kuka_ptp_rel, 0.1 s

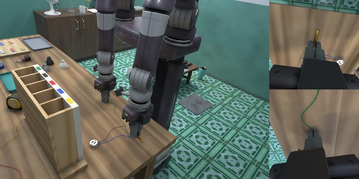R joints -40 65 6 108 0 0 -57, 326 32 12, 0 0 -100, 99 12 0, 2. L joints 21 42 31 94 0 13 65, 400 321 72, 0 0 -100, 100 -6 0, 7. Torso joints 779. Base. Camera 754 645 564, -60 -59 -54, -74 67 9

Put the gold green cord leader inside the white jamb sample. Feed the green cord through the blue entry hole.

R: GRIP(5.0)
L: GRIP(0.0)
